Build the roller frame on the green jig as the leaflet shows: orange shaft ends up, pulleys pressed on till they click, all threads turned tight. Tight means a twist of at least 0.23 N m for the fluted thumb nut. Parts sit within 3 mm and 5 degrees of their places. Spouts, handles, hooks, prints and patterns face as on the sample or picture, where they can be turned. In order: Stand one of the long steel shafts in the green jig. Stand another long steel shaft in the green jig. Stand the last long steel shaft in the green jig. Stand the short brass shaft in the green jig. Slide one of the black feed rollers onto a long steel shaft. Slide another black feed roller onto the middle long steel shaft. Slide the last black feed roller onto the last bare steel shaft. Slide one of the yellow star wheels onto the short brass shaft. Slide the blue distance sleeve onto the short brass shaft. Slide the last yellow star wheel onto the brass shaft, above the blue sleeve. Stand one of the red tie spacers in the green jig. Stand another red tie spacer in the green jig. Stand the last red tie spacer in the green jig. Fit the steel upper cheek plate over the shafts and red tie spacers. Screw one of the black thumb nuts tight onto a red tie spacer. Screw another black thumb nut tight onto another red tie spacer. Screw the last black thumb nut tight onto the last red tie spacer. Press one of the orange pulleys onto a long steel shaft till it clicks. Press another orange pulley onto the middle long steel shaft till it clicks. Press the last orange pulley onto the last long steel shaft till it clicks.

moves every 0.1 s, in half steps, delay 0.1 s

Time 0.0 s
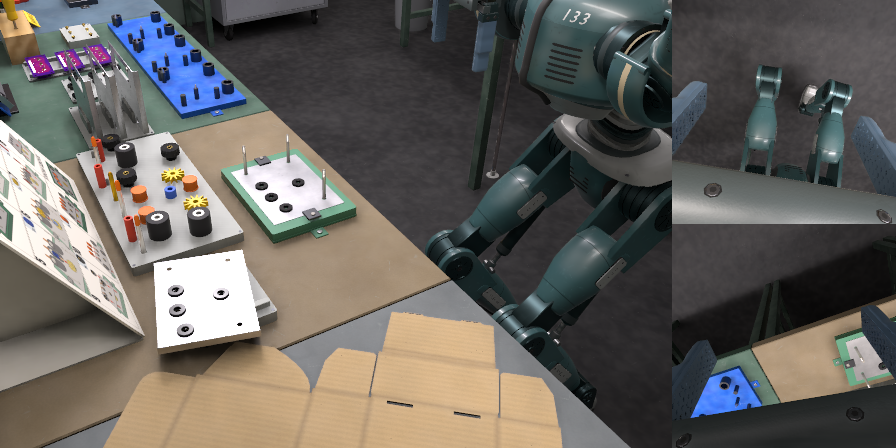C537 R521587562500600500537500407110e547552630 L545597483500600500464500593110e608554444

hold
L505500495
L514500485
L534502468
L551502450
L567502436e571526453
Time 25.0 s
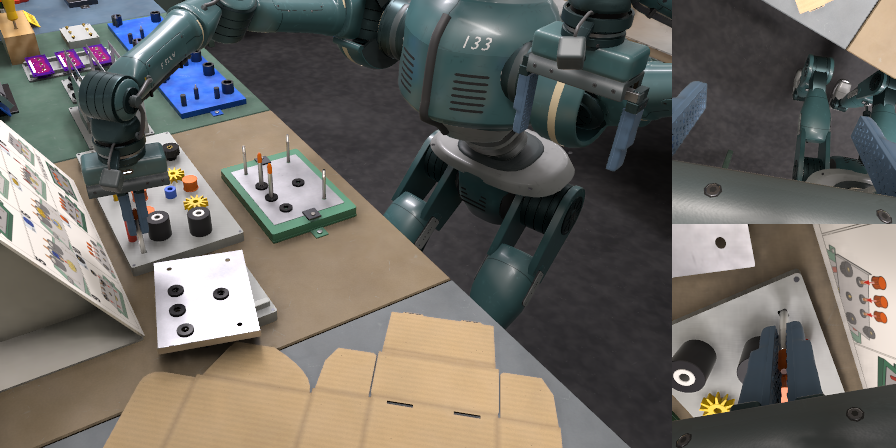C537 R427650446500600500406500465006e455591516 L566598417501600500430501571110e634577418

R536436517
R565462535e484440559
R586482547e482442570
R597494553e486452568
R603502554501502498500e492462560
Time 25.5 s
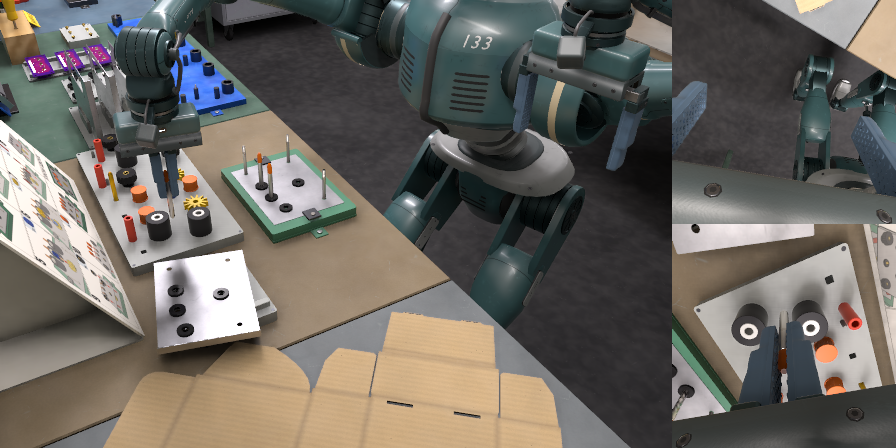C537 R441638454499600500406499465006e453578527 L566598417501600500430501571110e634576418

R603506554e497466551
R603510554
R601514553
R594516549
R585516544
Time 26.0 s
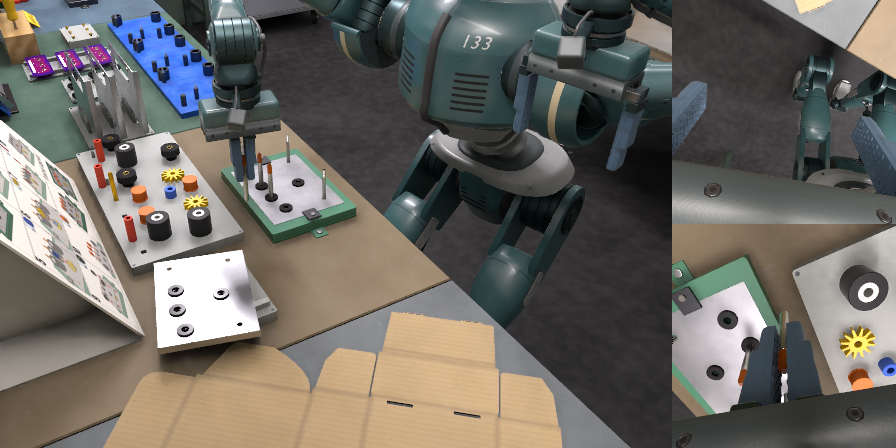C537 R468640468500600500406500465006e452569539 L566598417501600500430501571110e634577418

R562512532
R540508519e508488502
R520502509
hold
hold
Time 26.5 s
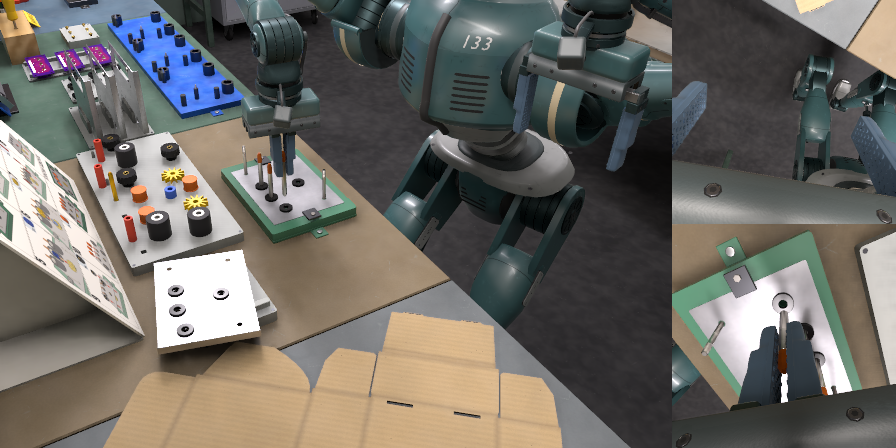C537 R480642475500600500406500466006e454566542 L566598417501600500430501571110e634577418

hold
R500510500
R500520500
R500528500
R500530500
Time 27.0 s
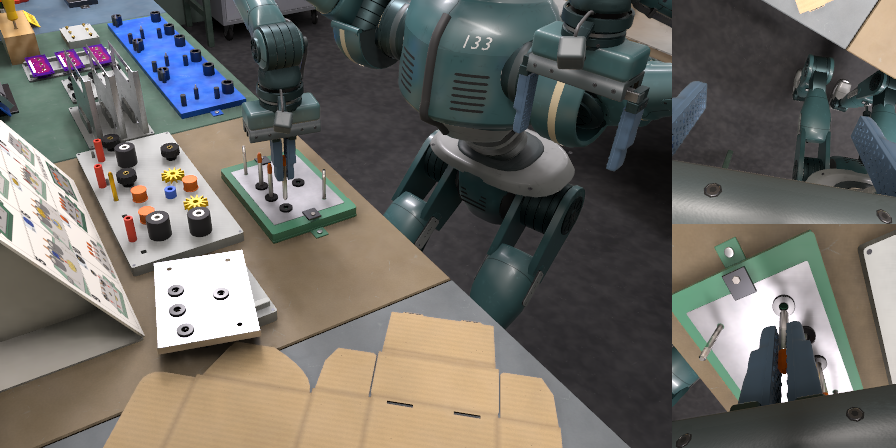C537 R480645475500600500406500465006e453567541 L566598417501600500430501571110e634577418

R500528500
R500528500
R500524500
R500520500
R500512500
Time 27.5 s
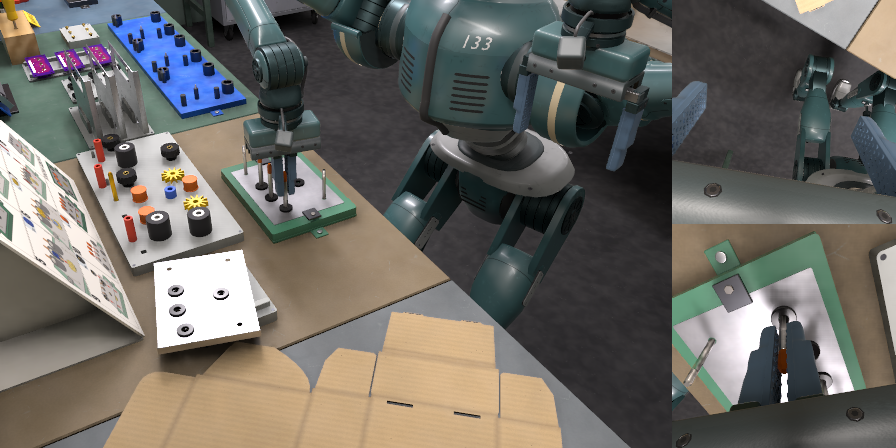C537 R480652475500600500406500465006e452570539 L566598417501600500430501571110e634577418

hold
hold
R500502500500500500516
hold
hold
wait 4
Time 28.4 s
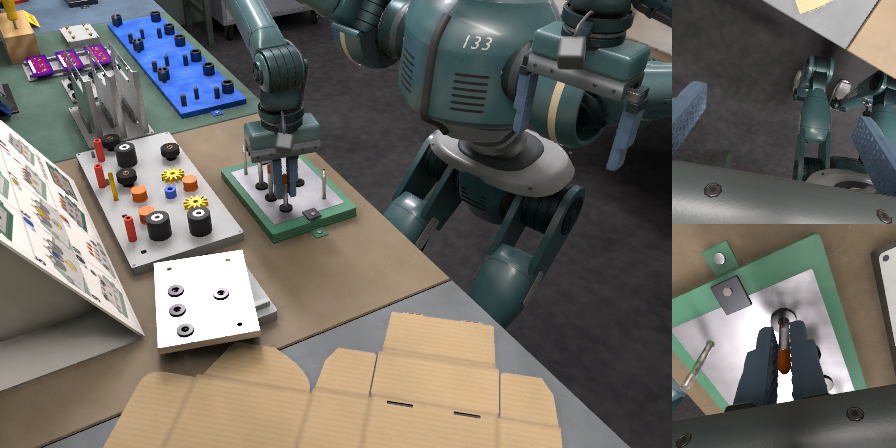C537 R480653475500600500406500466015e452570539 L566598417501600500430501571110e634577418

R500500500
R500494500
R500482500
R498460499
R497436501
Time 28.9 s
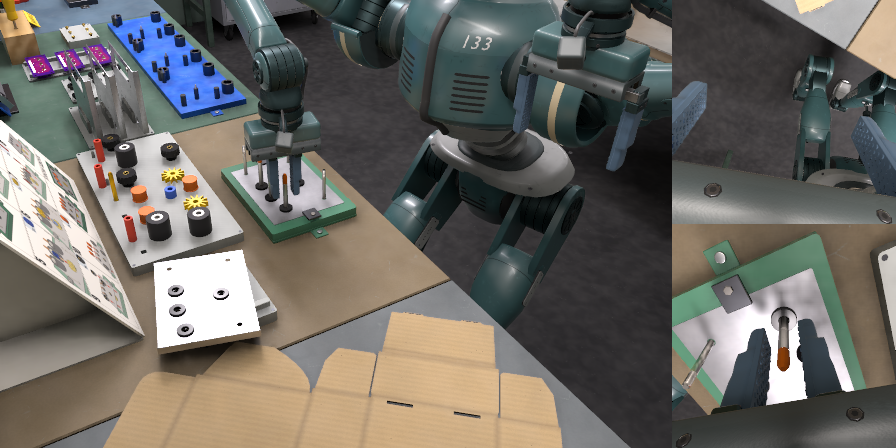C537 R480652475500600500406500465022e452570539 L566598417501600500430501571110e634577418

R488432500
R474452502500496500500e502486522
R457476504500492500500e496498520
R440494506500488500500
R423504508500482500500
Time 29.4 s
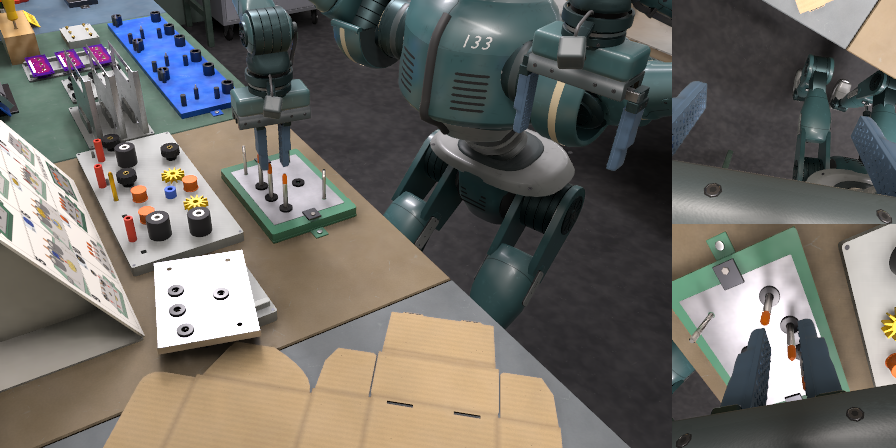C537 R475639475500600500407500463022e453566545 L566598417501600500430501571110e634576418

R403510511502478501500
R389510512502478501500
R384510512500476500500
R384508512500476500500e484528516
R387508511500476500500e489524508
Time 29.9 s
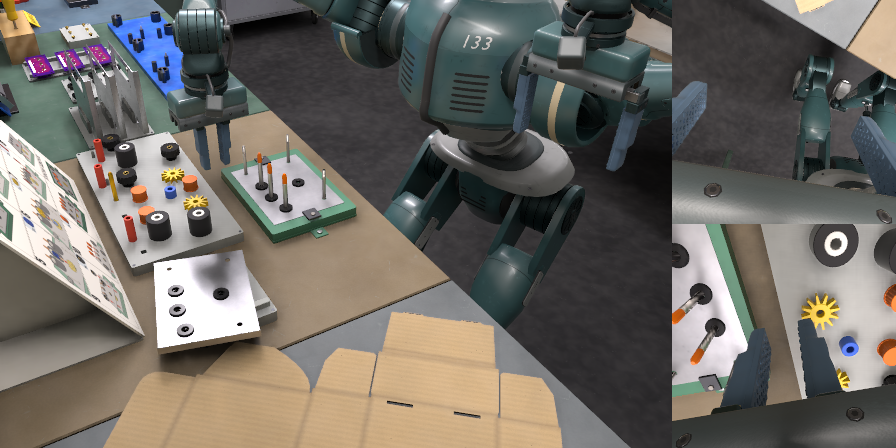C537 R449640477501600500416500446022e447574552 L566598417501600500430501571110e634577418

R387508511500476500500e490524501
R386510513499476502500
R390510513499476502500
R401508510499478502500
R421506507502484501500
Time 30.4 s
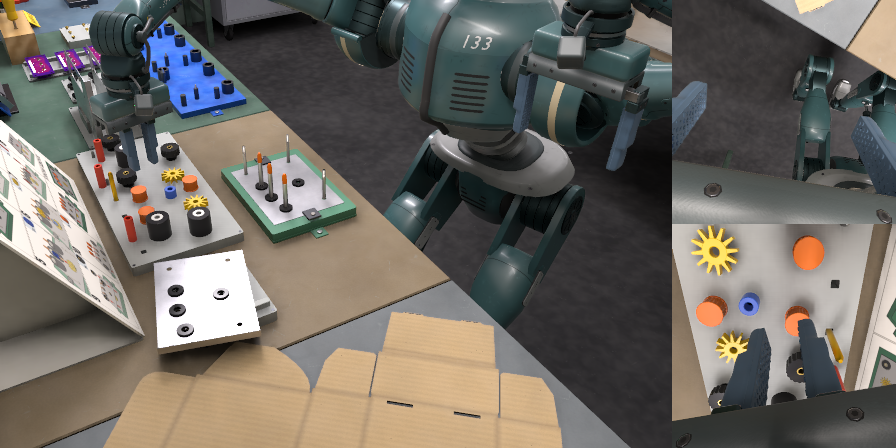C537 R419643480501600500429500430022e444582551 L566598417501600500430501571110e634577418

R448504503502488501500
R472502501
hold
R498498499
hold
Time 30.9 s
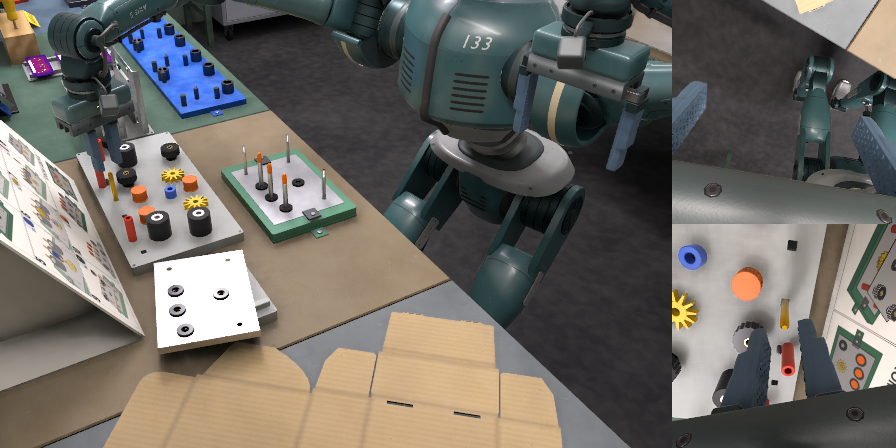C537 R407644481500600500436500423022e443585547 L566598417501600500430501571110e634577418

hold
R500510500
R500522500
R500538500500498500500
R501548498
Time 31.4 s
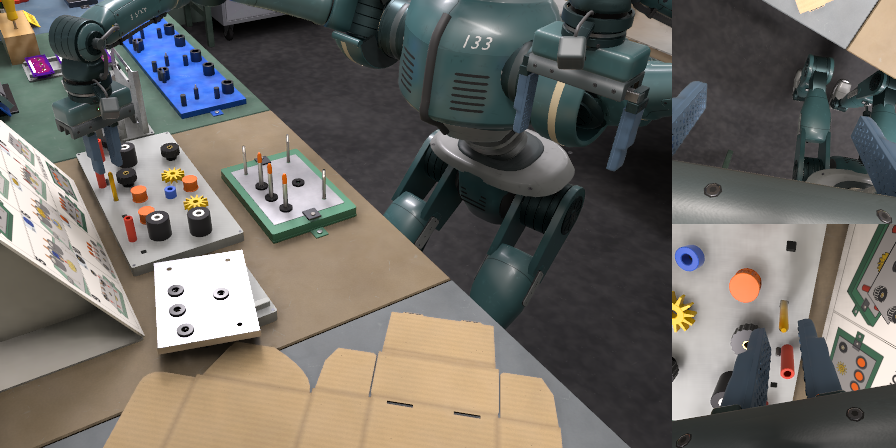C537 R407646481500600500436500423022e443586547 L566598417501600500430501571110e634577418

R500542500
R500528500498500499493
R500514500
R500508500
hold
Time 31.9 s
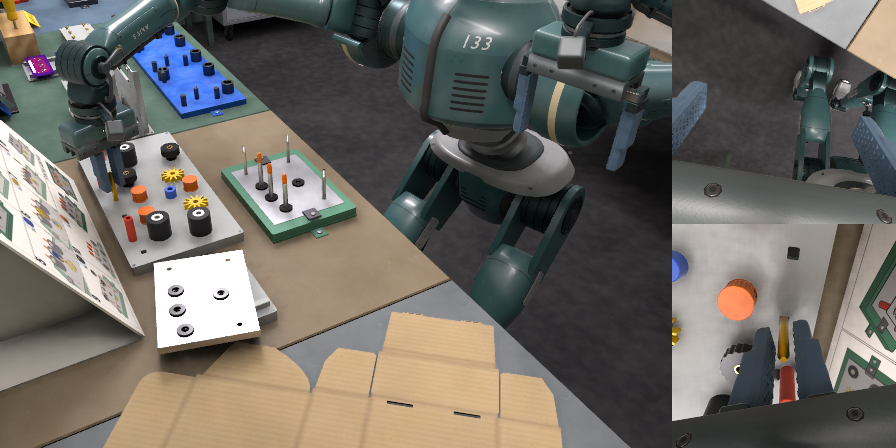C537 R407654481501600499437500423015e442590547 L566598417501600500430501571110e634577418

hold
R500500500500500500485
hold
hold
hold
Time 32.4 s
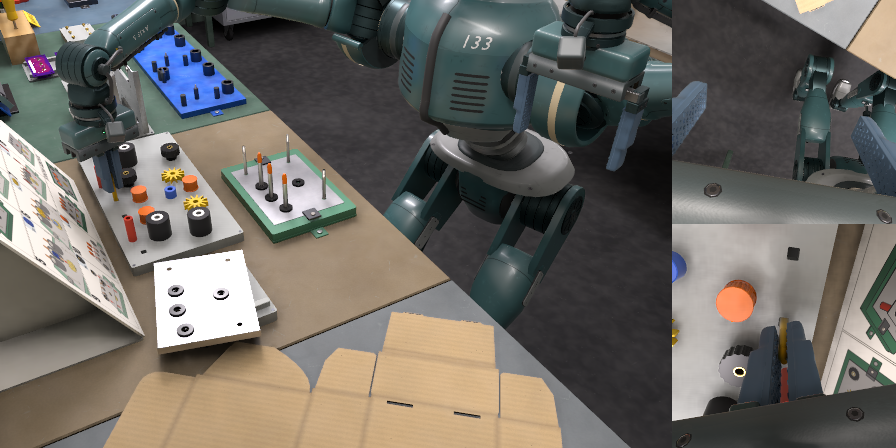C537 R407655481501600499437500423006e442590547 L566598417501600500430501571110e634577418

R500498500
R500488500
R503474499
R509450500
R523434504e508462514
R556442510e510454533
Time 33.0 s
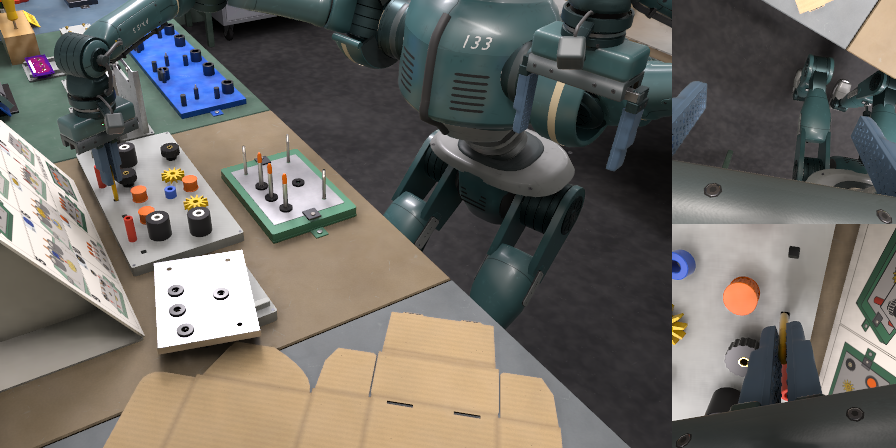C537 R408650481501600499437500423006e442588548 L566598417501600500430501571110e634577418

R588460514e508462548
R605472516
R609474516
R609476516
R609474516
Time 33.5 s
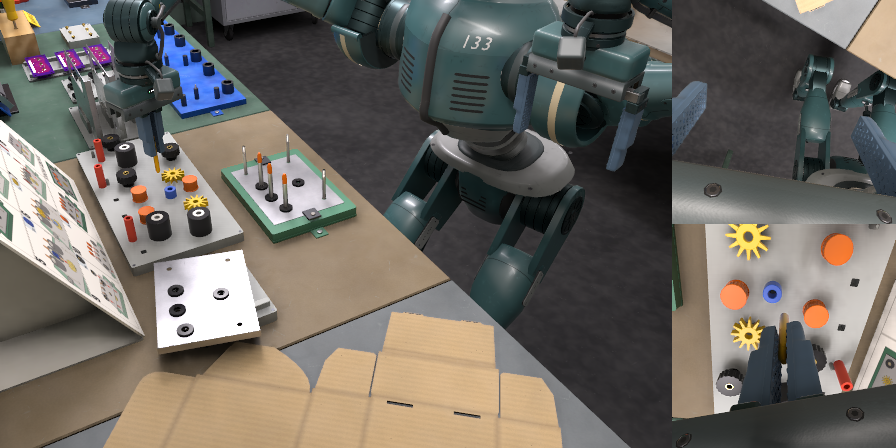C537 R429638485500600499437499423006e444579559 L566598417501600500430501571110e634577418

R609474516e514472521
R609476518500502500500e515470515
R609478516e514472508
R609482516e513474500
R606504515501500498500e512478491
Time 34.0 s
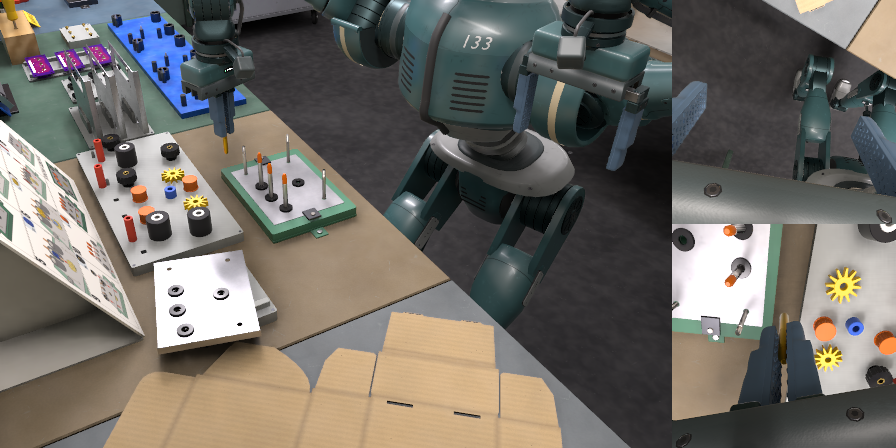C537 R458632490499600499436499423006e448572564 L566598417501600500430501571110e634576418

R597530514e507486483
R580550512e502496476
R561558508e499502472
R542548507
R528530504
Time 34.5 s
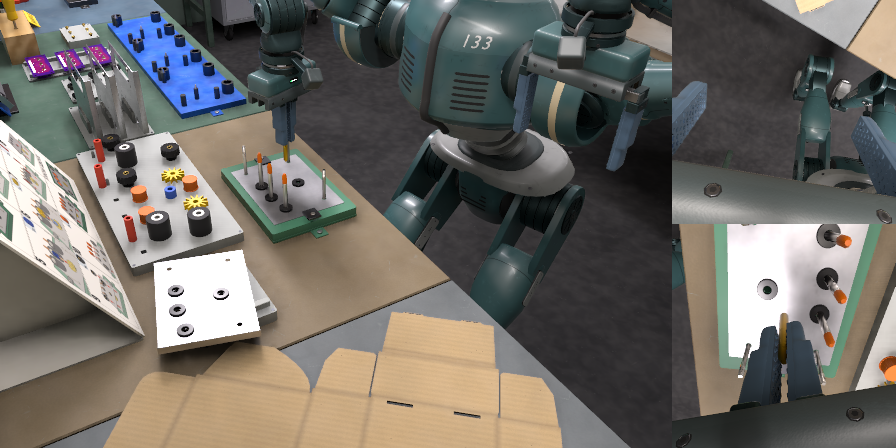C537 R481640494500600500436500423006e449568560 L566598417501600500430501571110e634576418

hold
R502504501
R500500500
R500500500
R500500500
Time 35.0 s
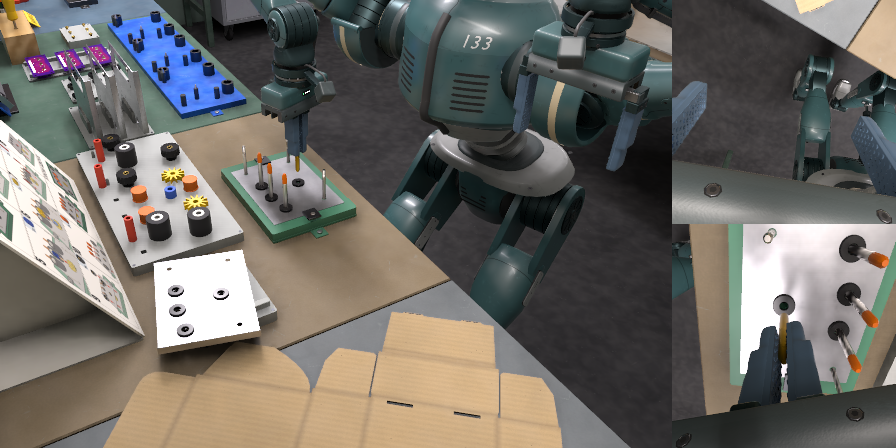C537 R484644494500600500436500423006e449569558 L566598417501600500430501571110e634576418

R500508500
R500518500
R500526500
R500528500
R500530500
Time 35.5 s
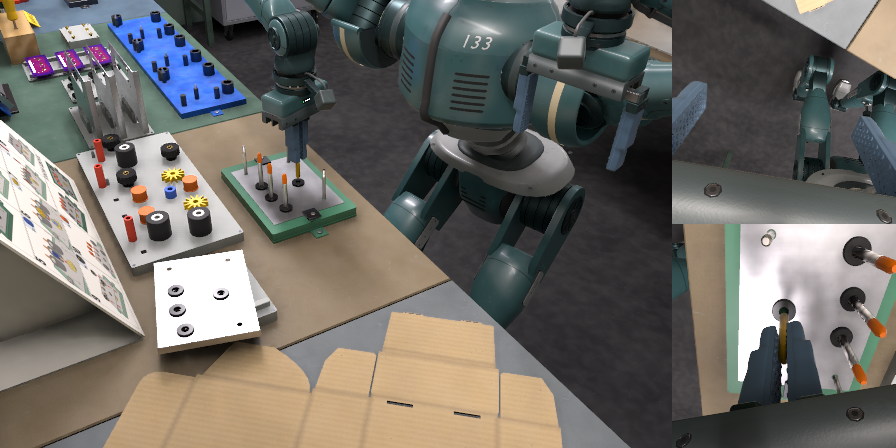C537 R484648494500600500436500423006e448570557 L566598417501600500430501571110e634576418

R500528500
R499526502
R500520500
hold
hold
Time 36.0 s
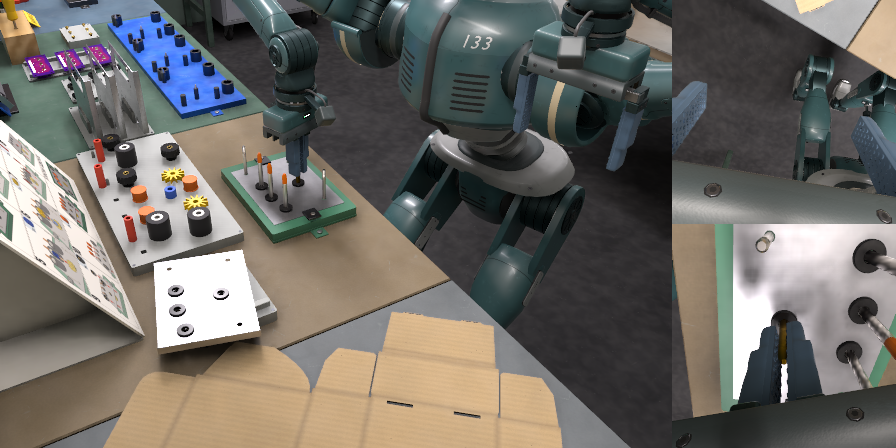C537 R484654494500600500436500423007e447573554 L566598417501600500430501571110e634576418

hold
R500504500500500500516
hold
hold
hold
R500492500
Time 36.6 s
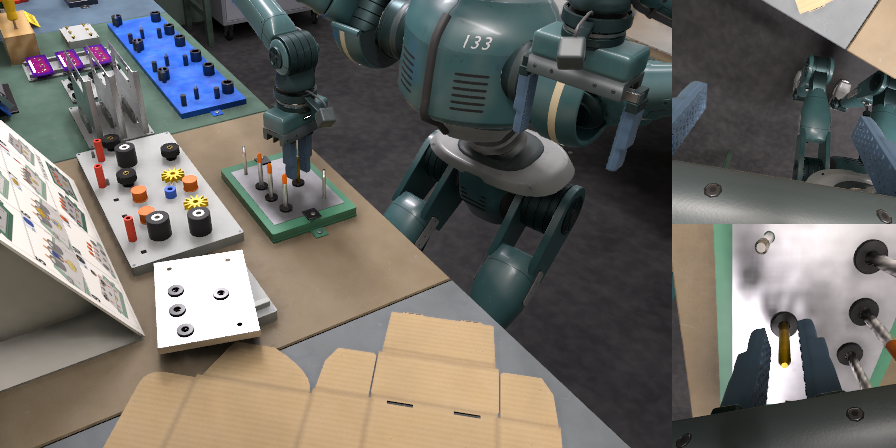C537 R484655494500600500436500423022e447573554 L566598417501600500430501571110e634577418

R498480499
R498460499e509480516
R498436499e513474523
R475434504500502500503e508484539
R438452514500504500500e496504557
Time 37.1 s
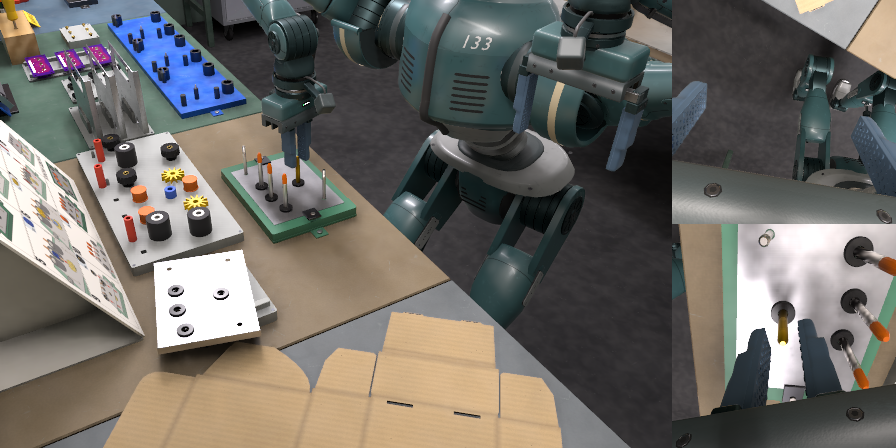C537 R484647494500600500436500423022e449570557 L566598417501600500430501571110e634577418

R406476522500506500505e490522565
R394492524500506500500e489532562
R391502525502506501505e491534554
R391506525502506501500e492532544
R391510525502508501504e492530535
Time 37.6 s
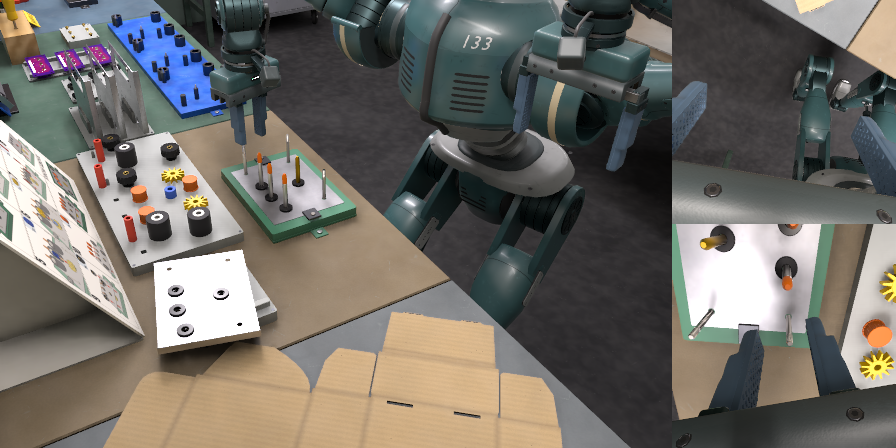C537 R461640499501600499432500426034e447575572 L566598417501600500430501571110e634577418

R391514525500508500500e494528528
R391518525500506500504
R394516524499506502500e491536513
R394516524501508503504
R391516525501508503500
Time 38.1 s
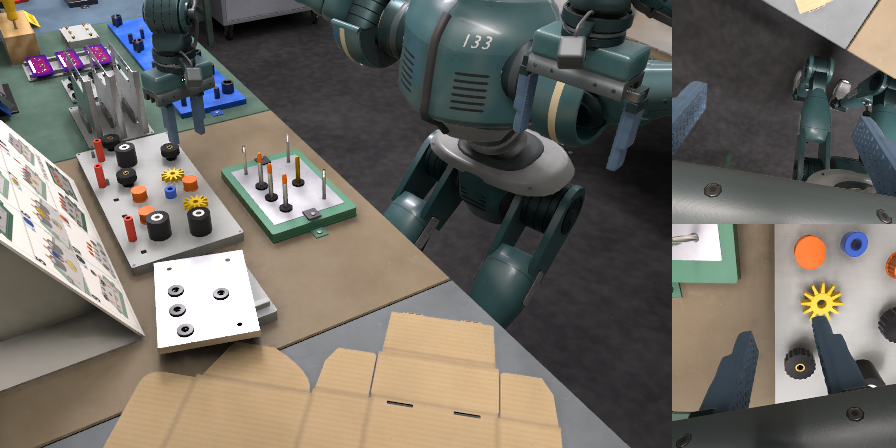C537 R433643505501600499428500431042e445583579 L566598417501600500430501571110e634576418

R399514522500506500503
R407514520500506500500
R426510514
R451506510501502503500
R475502504
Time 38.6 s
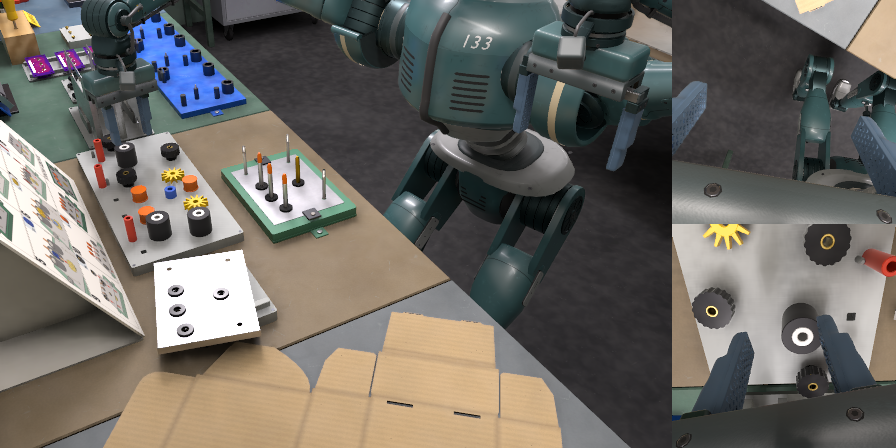C537 R407647510501600499424500435049e443588577 L566598417501600500430501571110e634576418

hold
R498500499
hold
hold
R501508498
R500518500
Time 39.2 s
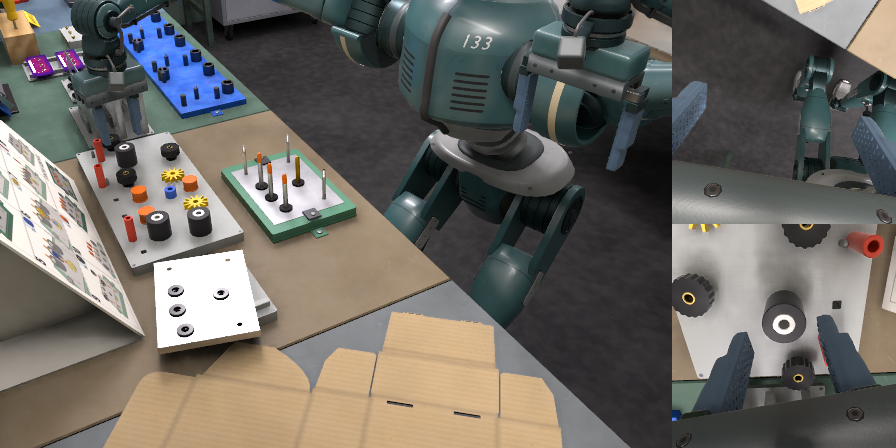C537 R404647511500600500424500435049e443588576 L566598417501600500430501571110e634576418

R500534500
R500542500
R500538500
R498526499498500499495
R500514500
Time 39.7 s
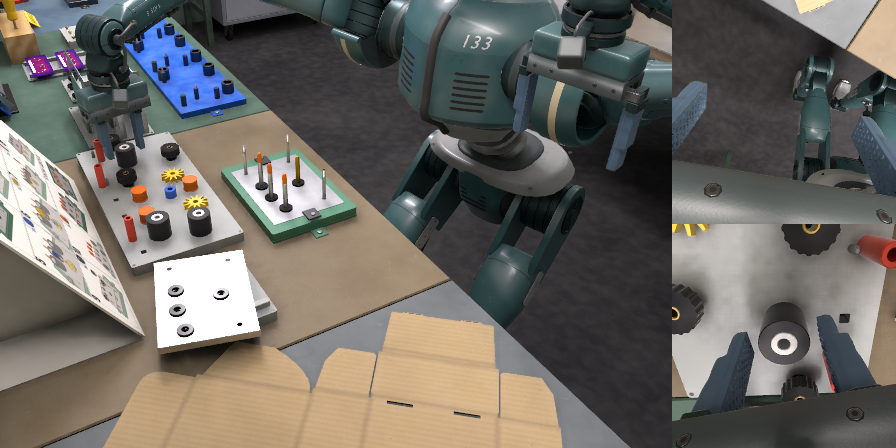C537 R404655511500600500424500435049e442591576 L566598417501600500430501571110e634576418

R500506500
R500502500
hold
R500500500500500500460
R500500500500500500460
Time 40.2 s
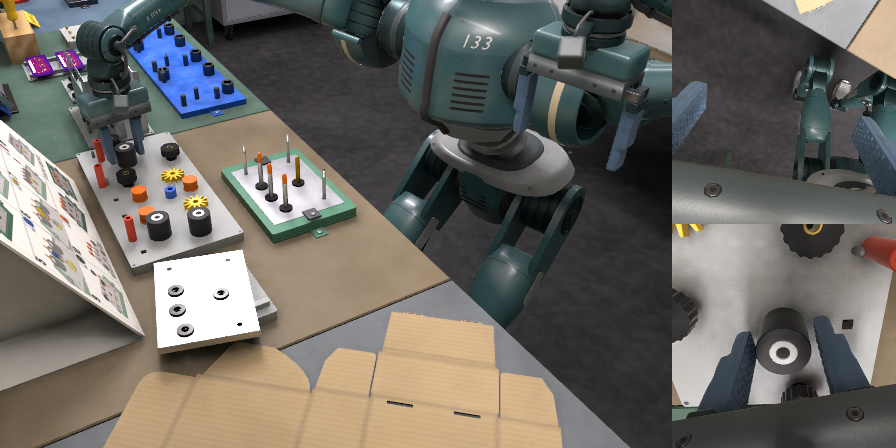C537 R404658511500600499424500435044e442592576 L566598417501600500430501571110e634576418

R500500500500500500464
hold
R500498500
R500488500
R505474498e504482500
R525458491e507476504
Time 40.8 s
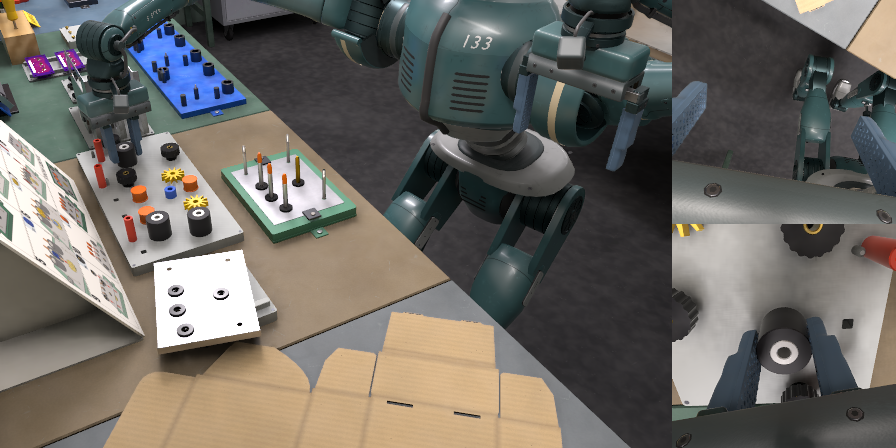C537 R404657511501600499424500435035e442592576 L566598417501600500430501571110e634576418

R551450482
R578456474
R597468469
R607474467
R610476466
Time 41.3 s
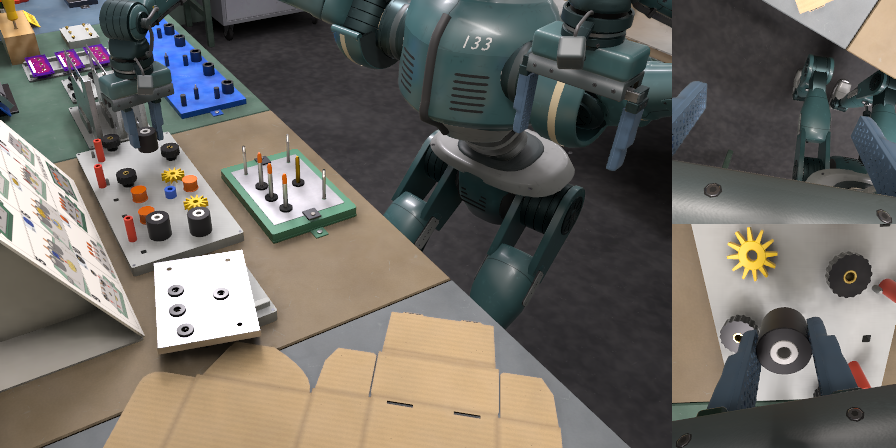C537 R419646506500600499424499435035e444586578 L566598417501600500430501571110e634577418

R609476464e506470481
R609476464
R609476464
R608476465501502498500
R600478468
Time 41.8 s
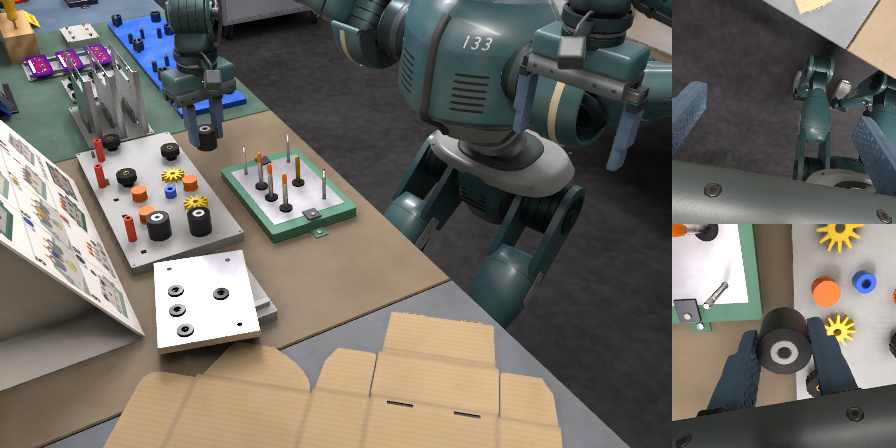C537 R448640497500600499424500435035e445580573 L566598417501600500430501571110e634577418

R586482472500500500500e510468457
R563490480e509474466
R539494487e507484479
R517498493
hold
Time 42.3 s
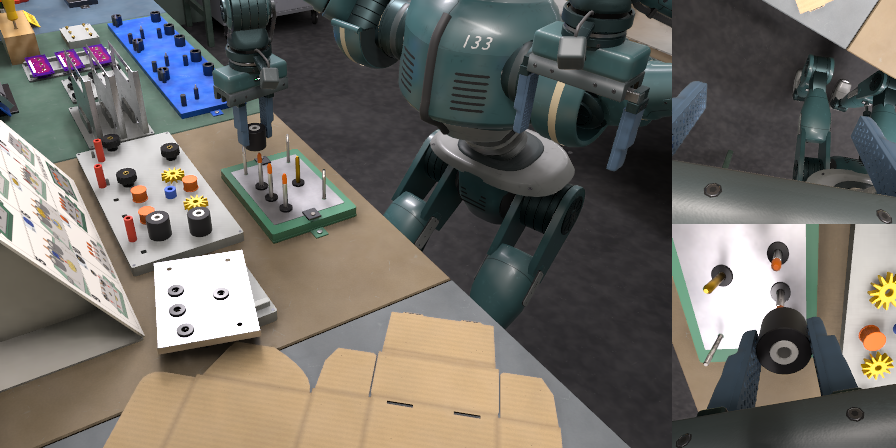C537 R468637491500600500423500436035e447573563 L566598417501600500430501571110e634577418

hold
hold
R499508502
R499518502
R500524500
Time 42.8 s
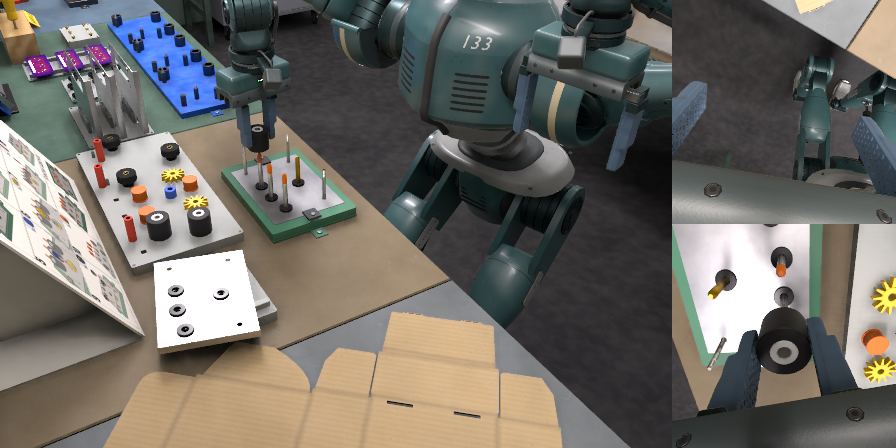C537 R468638491500600500423500436035e447573563 L566598417501600500430501571110e634577418

R500526500
R500538500
R500550500
R500558500
R500558500e492516489
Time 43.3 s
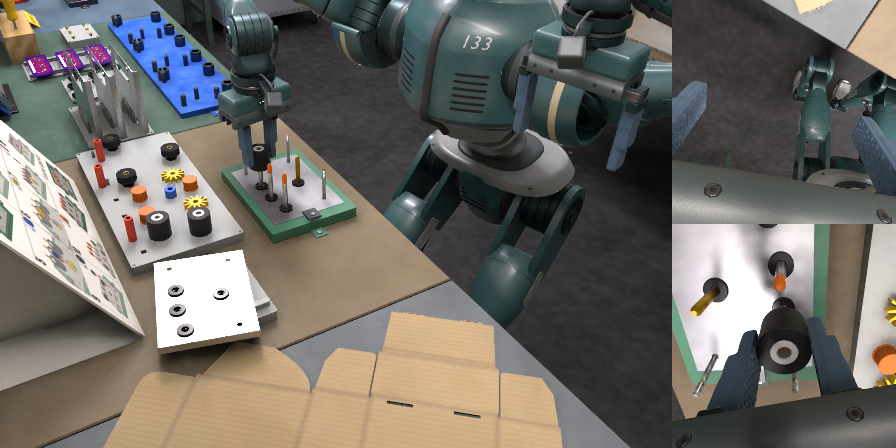C537 R468648491501600500423500436035e445576561 L566598417501600500430501571110e634577418

R500544500
R502526501
R500510500
R500502500
hold
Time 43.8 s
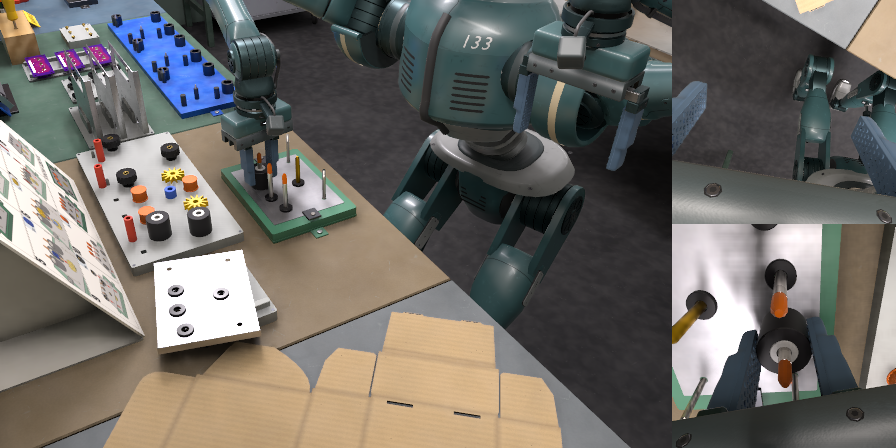C537 R468656491500600500424500436035e444579559 L566598417501600500430501571110e634577418

hold
R500504500500500500512
hold
hold
hold
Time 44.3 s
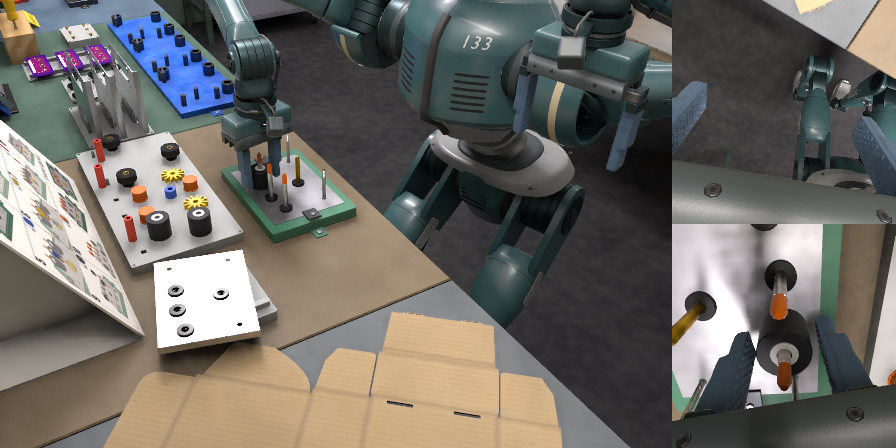C537 R468656491501600500424500436047e444580559 L566598417501600500430501571110e634577418

R500496500
R500486500
R500470500
R500448500
R494432494
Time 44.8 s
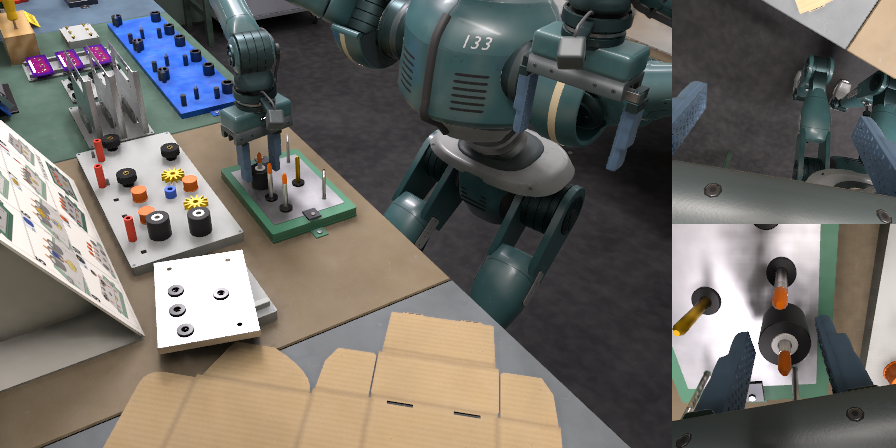C537 R468652491500600500424500436047e444579560 L566598417501600500430501571110e634577418

R478432479500496500500
R458448461500492500500e508482481
R438480446500490500500
R428508436500488500503
R422520430500484500500
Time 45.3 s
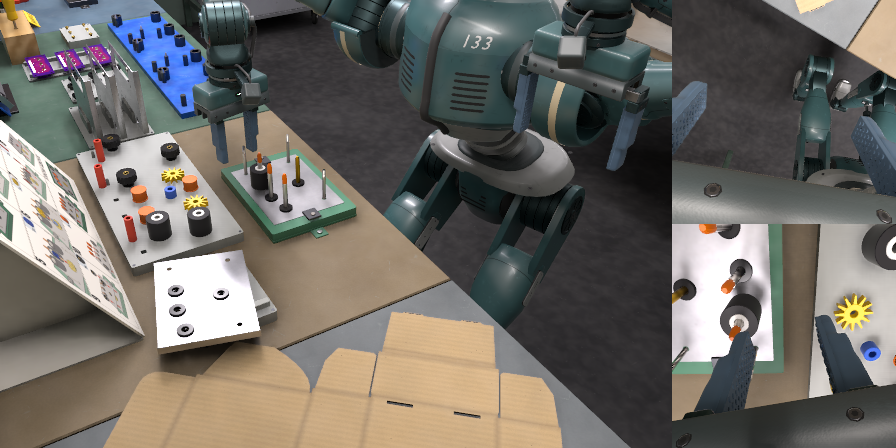C537 R458640482501600500427500431047e446575557 L567598417501600500430501571110e634576418

R422522430500482500500
R424522431499482502500
R425522432499484502500e509524430
R432520440499486502500
R444516451499488502500
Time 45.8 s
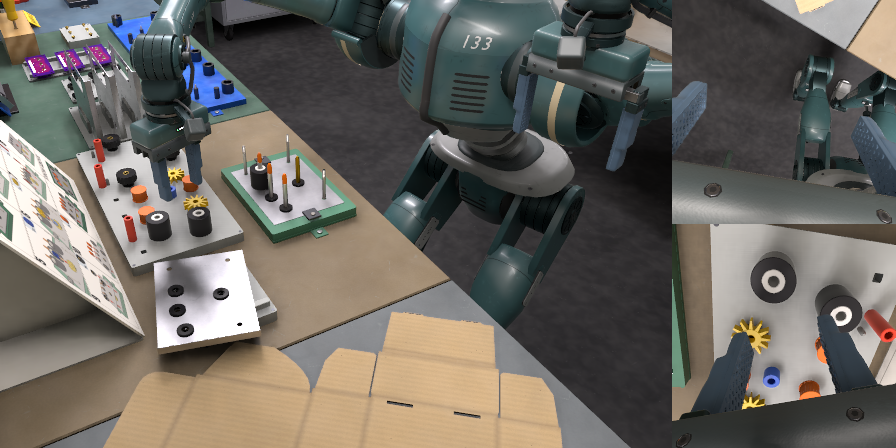C537 R438645464501600500438500421050e446582540 L566598417501600500430501571110e634577418

R462512466499492502500
R478508479499496502500
R490504490
R496502498500498500500
R500500500
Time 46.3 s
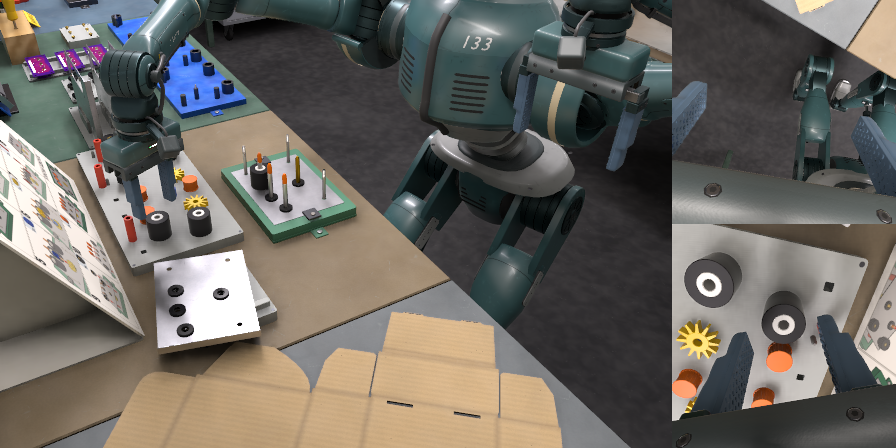C537 R431648457500600500443500418050e448586530 L566598417501600500430501571110e634577418

R500500500500500500500
R500502500
R500510500
R500520500
R500534500
R502542501
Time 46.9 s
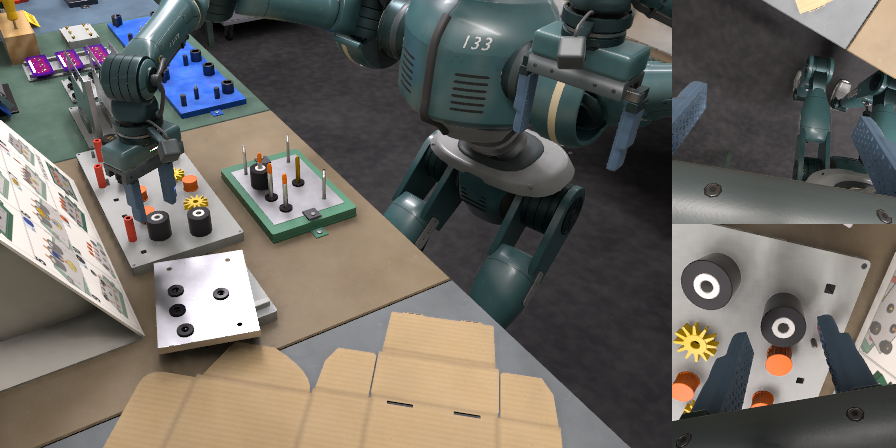C537 R431650457500600500443500418050e448587530 L566598417501600500430501571110e634577418

R502536501
R500522500500498500494
R500514500
hold
R500502500
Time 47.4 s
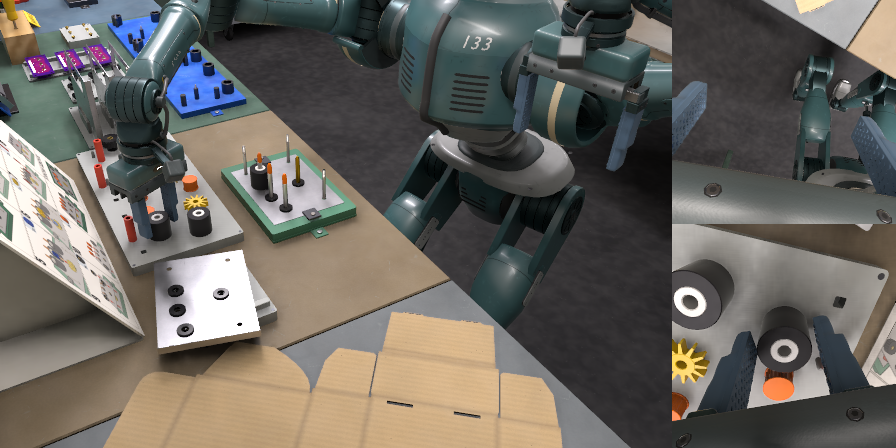C537 R431657457501600500444500417044e447591530 L566598417501600500430501571110e634577418

R500500500499500502460
R500500500499500502460
R500500500500500500490
R500500500500500500490
R500498500500500500490
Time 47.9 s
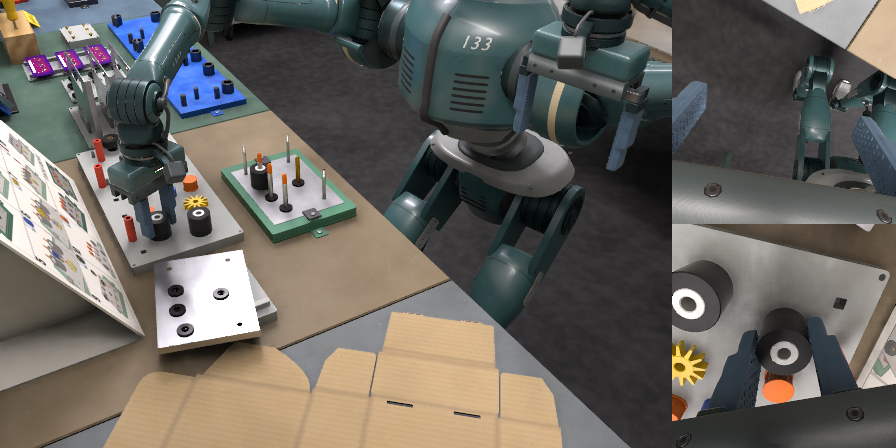C537 R431658457500600500444500417035e447591530 L566598417501600500430501571110e634577418

R500490500
R500478500
R504456502
R512434507
R538434523
